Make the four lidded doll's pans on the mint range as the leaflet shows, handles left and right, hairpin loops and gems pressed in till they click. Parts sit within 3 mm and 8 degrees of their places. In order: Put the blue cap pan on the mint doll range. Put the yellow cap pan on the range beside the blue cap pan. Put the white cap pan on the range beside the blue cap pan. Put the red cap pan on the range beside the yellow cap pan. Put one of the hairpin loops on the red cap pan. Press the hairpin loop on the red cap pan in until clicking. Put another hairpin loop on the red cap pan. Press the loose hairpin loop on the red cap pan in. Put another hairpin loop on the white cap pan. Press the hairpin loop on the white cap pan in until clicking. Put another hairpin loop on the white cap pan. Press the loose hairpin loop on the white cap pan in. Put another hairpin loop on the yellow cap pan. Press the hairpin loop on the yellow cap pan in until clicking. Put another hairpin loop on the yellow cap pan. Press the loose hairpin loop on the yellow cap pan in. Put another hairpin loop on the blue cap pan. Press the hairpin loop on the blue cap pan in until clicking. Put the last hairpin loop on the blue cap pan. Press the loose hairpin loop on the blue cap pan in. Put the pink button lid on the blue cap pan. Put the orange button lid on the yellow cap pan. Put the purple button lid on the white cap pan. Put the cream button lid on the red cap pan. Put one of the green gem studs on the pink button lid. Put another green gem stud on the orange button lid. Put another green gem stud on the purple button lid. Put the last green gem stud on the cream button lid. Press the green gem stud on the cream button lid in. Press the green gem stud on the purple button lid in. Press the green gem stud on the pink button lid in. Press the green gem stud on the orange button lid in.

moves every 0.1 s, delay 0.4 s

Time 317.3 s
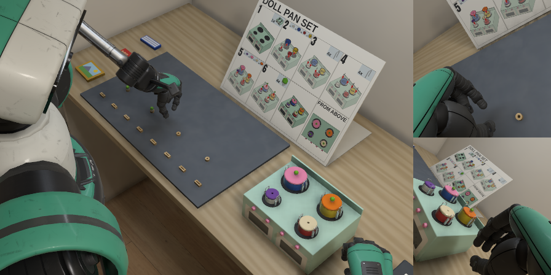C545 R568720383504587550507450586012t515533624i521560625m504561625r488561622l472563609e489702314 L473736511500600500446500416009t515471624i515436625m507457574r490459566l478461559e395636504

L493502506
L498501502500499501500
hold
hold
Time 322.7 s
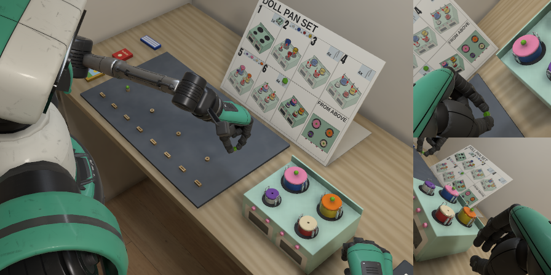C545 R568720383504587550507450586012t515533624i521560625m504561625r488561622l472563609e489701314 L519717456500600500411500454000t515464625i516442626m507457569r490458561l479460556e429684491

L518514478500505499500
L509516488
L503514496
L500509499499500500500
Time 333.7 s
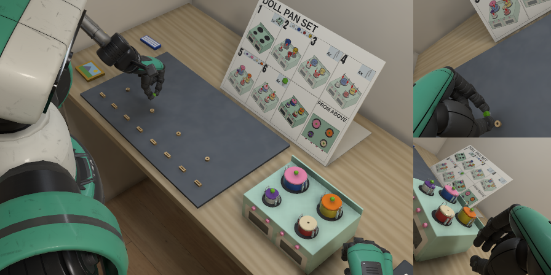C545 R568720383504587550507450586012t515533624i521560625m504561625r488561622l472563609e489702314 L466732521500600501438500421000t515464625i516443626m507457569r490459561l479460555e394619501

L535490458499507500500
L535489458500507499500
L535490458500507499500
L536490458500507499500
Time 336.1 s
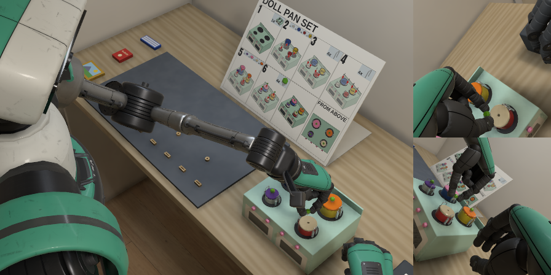C545 R568721383504587550507450586012t515533624i521560625m504561625r488561622l472563609e489702314 L553719415500600500405500469000t515464625i516443626m507457569r490459561l479460555e463689459

hold
L500500503
L500501504
L500503503
L500503501
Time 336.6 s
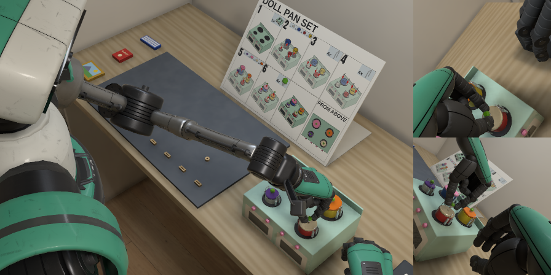C545 R568720383504587550507450586012t515533624i521560625m504561625r488561622l472563609e489702314 L553722415500600501405501470000t515464625i516443626m507457569r490459561l479460555e463690459

L500502500
hold
hold
hold
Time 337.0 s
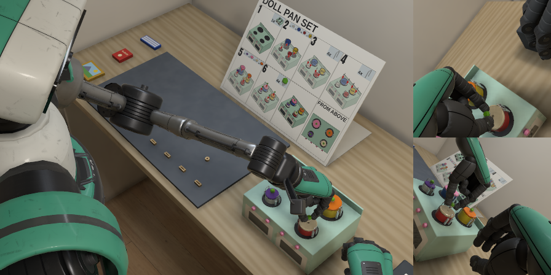C545 R568720383504587550507450586012t515533624i521560625m504561625r488561622l472563609e489702314 L553723416500600500405501470000t515464625i516443626m507457569r490459561l479460555e462690459

L500501500
L500502500
L500503500
L500503499
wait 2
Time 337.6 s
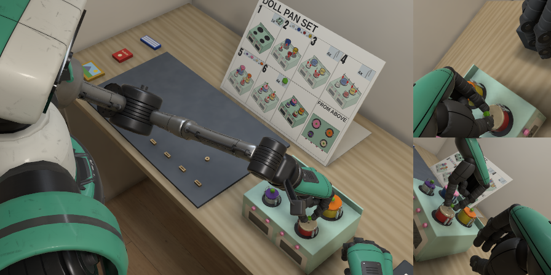C545 R568720383504587550507450586012t515533624i521560625m504561625r488561622l472563609e489702314 L553724416501600500405501470000t515464625i516443626m507457569r490459561l479460555e462691459

hold
Lt500498499i500503499
Lt499500500i500501500
Lt500501500i500499500
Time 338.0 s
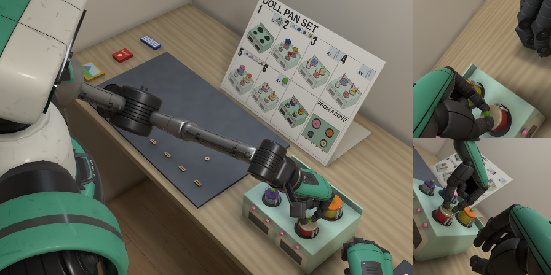C545 R568720383504587550507450586012t515533624i521560625m504561625r488561622l472563609e489702314 L553725416501600500405501470000t515464625i516443626m507457569r490459561l479460555e462691459

Lt500501500i500498500
Lt501502500i500497500
Lt501503500i500497500
Li499496500m500500501r500500501l500500501
Lt500501500i500498500m500500502r500500502l500500502
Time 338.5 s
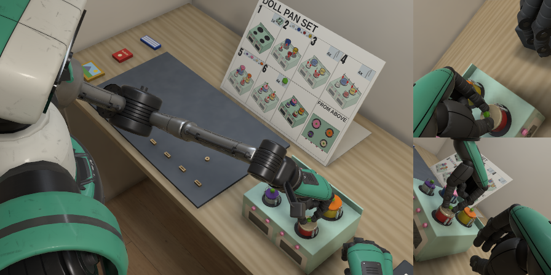C545 R568720383504587550507450586012t515533624i521560625m504561625r488561622l472563609e489702314 L553725416501600500405501470002t515466625i516442626m507457569r490459561l479460555e462691459

hold
Lm500500502r500500502l500500502
Li500501499m500500502r499500502
Lm500500502
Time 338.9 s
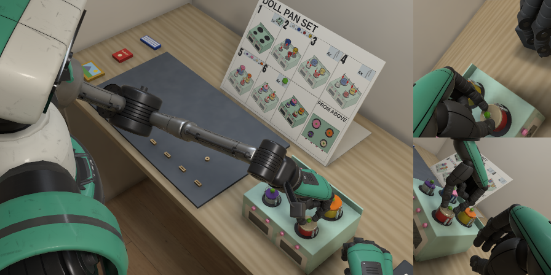C545 R568720383504587550507450586012t515533624i521560625m504561625r488561622l472563609e489702314 L553725416501600500405501470006t515469625i516438626m507457570r491459562l479460557e462691459

Lm499500502r500500502l500501501
L500499500m499500502
hold
L499498500m500500501r500501501l501500501
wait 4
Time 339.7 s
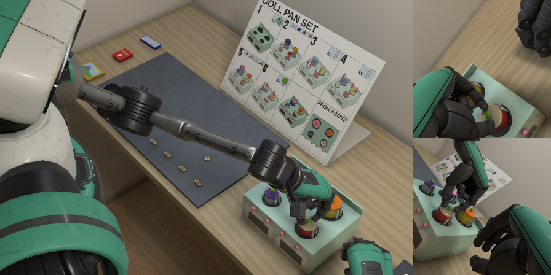C545 R568720383504587550507450586012t515533624i521560625m504561625r488561622l472563609e489702314 L553725416500600500405501470006t515468625i516439625m506457574r490459565l478461559e462691459

L500496500e503496503
L500492500
L500486501
L500483501
L500485500
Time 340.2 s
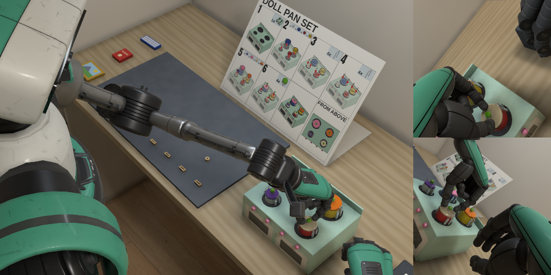C545 R568720383504587550507450586012t515533624i521560625m504561625r488561622l472563609e489702314 L553724416500600500405500470006t515468625i516439625m506457574r490460566l479461560e462691459

L500490499
L500495500
hold
hold
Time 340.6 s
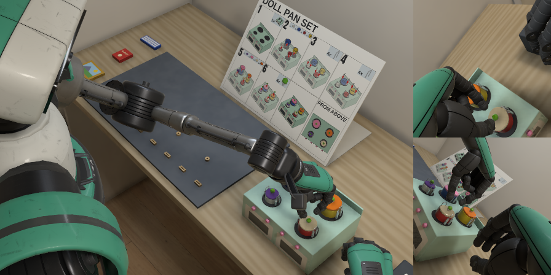C545 R568720383504587550507450586012t515533624i521560625m504561625r488561622l472563609e489702314 L553718416501600500405501470006t515468625i516439625m506457574r490460566l479461560e463689460

hold
Lt500504501i499493502
Lt499517502i498479503
Lt500532501i499468501
Lt500537498i500466497
Lt501528496i501475495
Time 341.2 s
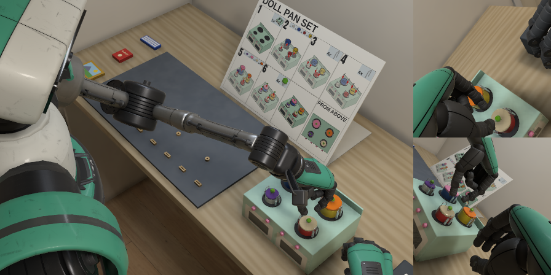C545 R568720383504587550507450586012t515533624i521560625m504561625r488561622l472563609e489702314 L553717416500600500405501470006t515468625i516439625m506457574r490460566l479461560e464688460

hold
Lt500506498
hold
hold
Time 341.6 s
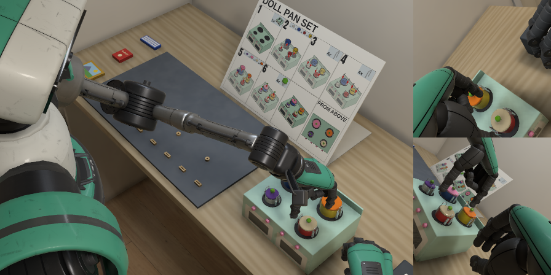C545 R568720383504587550507450586012t515533624i521560625m504561625r488561622l472563609e489702314 L553717416500600500405501470058t515503626i515403626m506457574r490460566l479461560e464688460

hold
L500500500500502500500t500489501i500513502
L500500500500504500500t500484502i500518498
L500499500500506500500t500484498i500517494
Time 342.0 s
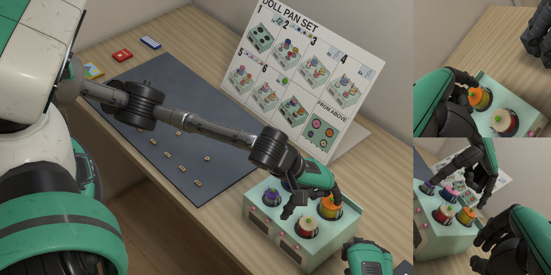C545 R568720383504587550507450586012t515533624i521560625m504561625r488561622l472563609e489702314 L553717416500600500405501470072t515512623i515394623m506457574r490460566l479461560e464688460

L500499501500507500500t500488491i500513486
L500500501500508500500t501488484i501512486
L499500500500508500500t501491485i501511490
L500500500500508500500t501489490i501510496
L500500500499507500500t501488496i501510499
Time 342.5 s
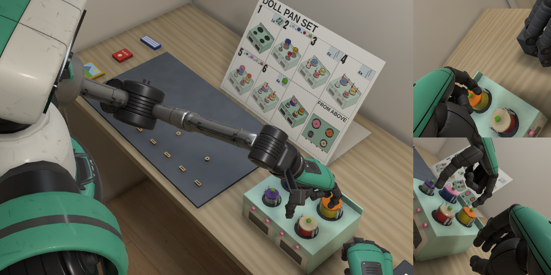C545 R568720383504587550507450586012t515533624i521560625m504561625r488561622l472563609e489702314 L553717416500600500403501476045t515496623i515414620m506457574r490460566l479461560e463688462

L500500500499507500500t501489499i502512500
L499500500500508500500t501490500i501505500
L500499500500508500500i500505500
L500499501500507500500t500496500i500503500
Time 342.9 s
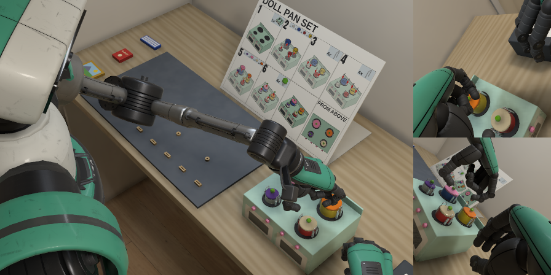C545 R568720383504587550507450586012t515533624i521560625m504561625r488561622l472563609e489702314 L553717416500600501401500487027t516484607i516427608m506457574r490460566l479461560e463688463

L500500501500507500500t499502500i500502500
L500500500500508500500t500502499i501505499m500500499r500500498l500500499
L500500500500508500500t500499500i500501500m500499500r500499500l500501500
L499500500500508500500t501496500
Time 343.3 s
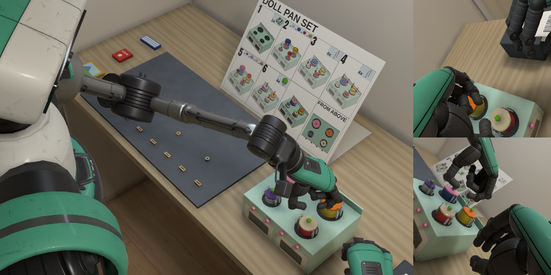C545 R568720383504587550507450586012t515533624i521560625m504561625r488561622l472563609e489702314 L553717416500600500400500498010t518471607i518436608m506457574r490460566l479461560e462687465

L499500500500507499500t500498500m500500501r500500501l500500501
L500500501500507499500t500499499i500502499m500500499r500500499l500500499
L500500500499508500500t500499500i500499500m500500501r500501500l500499500
L500500500499508500500t500498500i500499500
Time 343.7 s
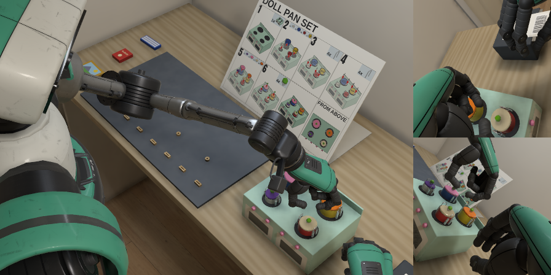C545 R568720383504587550507450586012t515533624i521560625m504561625r488561622l472563609e489702314 L553717416500600500400500510008t517471606i518440608m506457573r490460565l479461559e461686467

L500500500500507500500i500499500m500500501
L500500501500507500500
L499500501500508500500
L500500501500508500500
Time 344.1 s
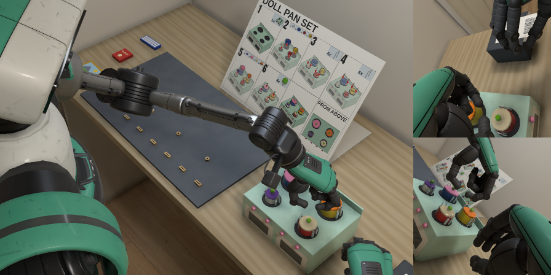C545 R568720383504587550507450586012t515533624i521560625m504561625r488561622l472563609e489702314 L553717416501600500402501521005t517469606i518440608m506456573r490460566l479461559e461686469

L500499500500507500500r500499500
L500499500500507500500
L500500500500508500500
L500500500500508500500l500501500
